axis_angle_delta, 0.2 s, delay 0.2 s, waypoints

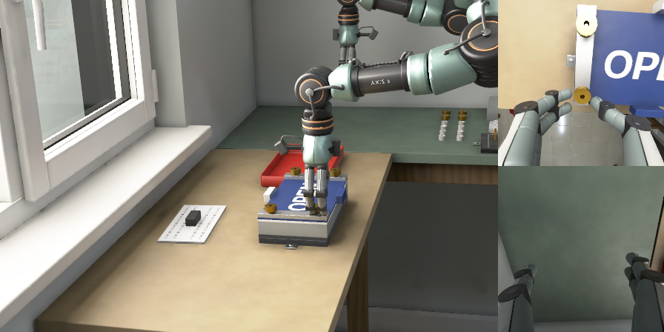R 436 -386 159, 0 0 -100, 0 100 0, 126, tips 0 -75 146, 12 74 147, -12 74 147. L 365 474 86, 0 -1 -100, 0 -100 1, 26, tips 0 23 145, 12 -21 146, -12 -21 146. Base. Camera 70 1970 664, 27 -91 -31, -96 -26 -5

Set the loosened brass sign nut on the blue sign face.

right position: 0.0 0.0 0.0; rotation: 0.09 -1.00 -0.01 0.1
left position: 0.9 -0.1 0.0; rotation: -0.02 0.54 -0.84 0.6; thumb: 0.0 -0.1 0.0; index: 0.0 0.0 0.0; middle: 0.0 -0.1 0.0
base: 0.0 0.0 0.0
